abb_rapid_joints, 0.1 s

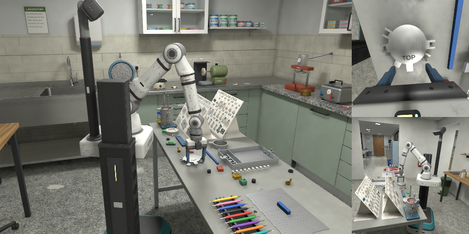R joints 100 39 128 0 13 -124, -11 -395 39, 0 0 -100, 39 -92 0, 81. Torso joints 558. Base. Camera -1371 -449 713, 95 11 -30, 12 -99 0
MoveAbsJ [100.2,39.1,128.1,0.4,12.7,-123.6], vmax, fine, tool0;
g_MoveTo 80.8;
Set_torso [557.5];
Set_base [0.0,0.0,0.0];

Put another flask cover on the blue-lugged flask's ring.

MoveAbsJ [100.6,41.1,127.3,0.5,11.5,-124.1], vmax, fine, tool0;
g_MoveTo 45.3;
Set_base [0.1,0.0,0.0];
